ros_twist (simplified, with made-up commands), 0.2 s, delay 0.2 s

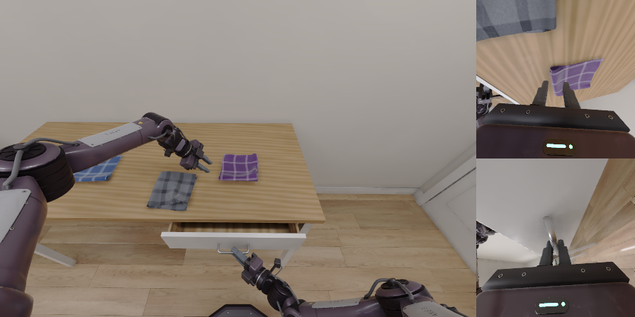R 372 13 719, 68 71 -18, -26 0 -97, 10. L 649 128 917, 12 -52 -84, 95 -19 26, 29. Base. Head 0 45. Camera 139 1 1481, 70 0 -71, 0 -100 0

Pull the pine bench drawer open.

right_twist: {linear: {x: -0.127, y: -0.001, z: 0.001}, angular: {x: 0.00, y: 0.00, z: 0.00}}
right_gripper: {position: 0.000}
left_twist: {linear: {x: 0.000, y: 0.000, z: 0.000}, angular: {x: 0.00, y: 0.00, z: 0.00}}
left_gripper: {position: 0.029}
cmd_vel: {linear: {x: 0.000, y: 0.000}, angular: {z: 0.00}}
head: {pan: 0.00, tilt: 0.00}
